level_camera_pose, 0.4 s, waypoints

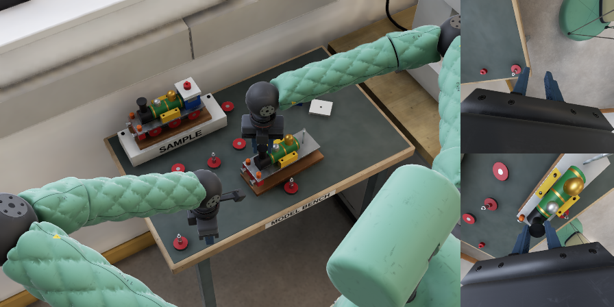R 34 1401 1028, 0 100 -1, 100 0 -6, 29. L -109 1380 752, 0 100 1, 12 1 -99, 31. Base. Camera 1552, -3 81 59, 100 4 0
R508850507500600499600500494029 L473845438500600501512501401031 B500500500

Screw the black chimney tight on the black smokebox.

R508850507500600500571500429044
